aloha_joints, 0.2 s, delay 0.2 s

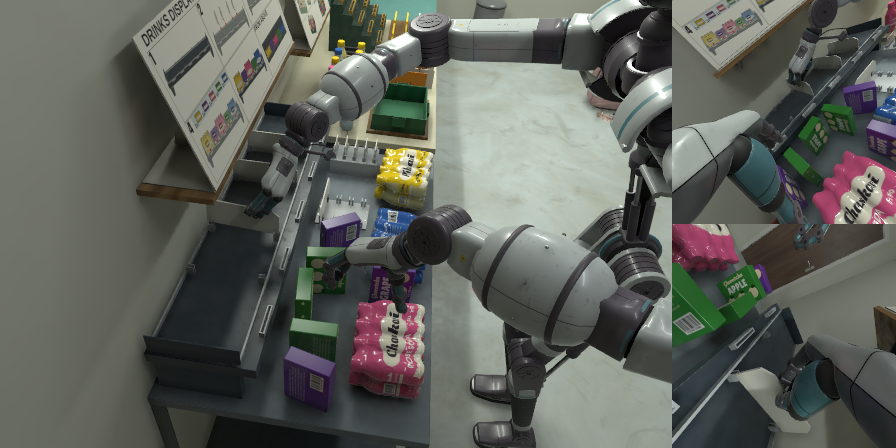R joints 93 20 -97 73 87 -26 -51, 868 117 225, 57 6 -82, -3 100 5, 0, tips 22 49 152, 31 67 154, 7 67 154. L joints 59 87 -53 123 70 -49 20, 562 407 308, 0 2 -100, -94 35 0, 119, tips 21 14 152, 30 -130 154, 6 -130 154. Torso joints 535. Base. Camera 562 1095 1089, 8 -74 -67, -99 -15 5
[1.022, 1.525, -0.930, 2.148, 1.229, -0.847, 0.357, 1.00, 0.021, 0.014, 0.152, 0.030, -0.130, 0.154, 0.006, -0.130, 0.154, 1.631, 0.347, -1.686, 1.272, 1.511, -0.451, -0.891, 0.00, 0.022, 0.049, 0.152, 0.031, 0.067, 0.154, 0.007, 0.067, 0.154, 0.535, 0.000, 0.000, 0.000]

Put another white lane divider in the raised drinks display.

[1.022, 1.526, -0.930, 2.148, 1.229, -0.846, 0.357, 1.00, 0.021, 0.014, 0.152, 0.030, -0.130, 0.154, 0.006, -0.130, 0.154, 1.609, 0.341, -1.678, 1.256, 1.532, -0.456, -0.915, 0.00, 0.027, 0.081, 0.137, 0.029, 0.044, 0.144, 0.007, 0.056, 0.148, 0.535, 0.000, 0.000, 0.000]
